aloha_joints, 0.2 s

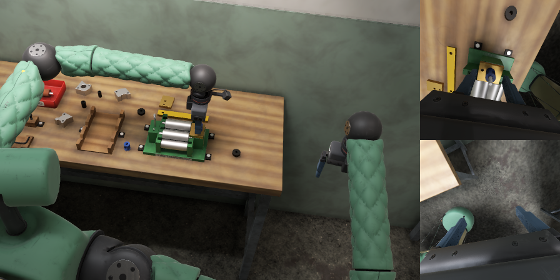R joints -59 85 86 109 96 -116 15, 510 -714 235, 0 0 -100, 0 -100 0, 110. L joints 100 5 -91 89 99 -89 2, 697 -252 117, 0 0 -100, -99 -13 0, 56. Torso joints 547. Base. Camera -305 -482 1228, 64 12 -76, 25 -97 6
[1.743, 0.079, -1.593, 1.558, 1.732, -1.561, 0.035, 0.51, -1.025, 1.477, 1.494, 1.894, 1.672, -2.025, 0.254, 1.00, 0.547, 0.000, 0.000, 0.000]

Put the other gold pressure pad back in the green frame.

[1.774, 0.086, -1.563, 1.542, 1.762, -1.599, 0.017, 0.69, -1.025, 1.476, 1.494, 1.895, 1.671, -2.024, 0.254, 1.00, 0.548, 0.000, 0.000, 0.000]
